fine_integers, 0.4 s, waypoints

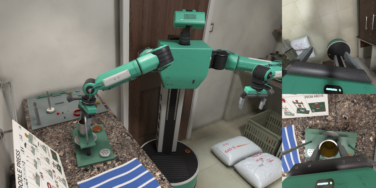R 532 -598 139, 14 -21 -97, -85 -53 0, 55. L 448 318 188, 0 0 -100, 0 -100 0, 110. Base. Camera 1448 -392 814, -88 7 -47, 7 100 3
53159,-59786,13946,26260,-14514,3418,5538,44808,31806,18763,31407,23,-43,11000,0,0,0

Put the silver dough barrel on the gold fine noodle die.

53141,-59786,13904,26273,-14522,3435,8338,44800,31808,18792,31414,22,-25,11000,3,-2,-1
